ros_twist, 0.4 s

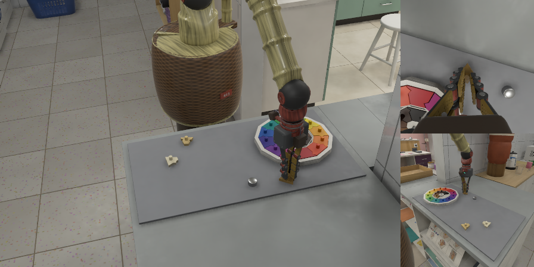R 712 -164 41, 1 1 -100, -6 -100 -1, 10. Base. Camera 1355 -893 922, -67 44 -60, 58 81 -6

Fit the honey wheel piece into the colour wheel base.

twist: {linear: {x: -0.009, y: 0.008, z: 0.105}, angular: {x: -0.01, y: 0.01, z: -0.11}}
gripper: {position: 0.006}
cmd_vel: {linear: {x: 0.000, y: 0.000}, angular: {z: 0.000}}
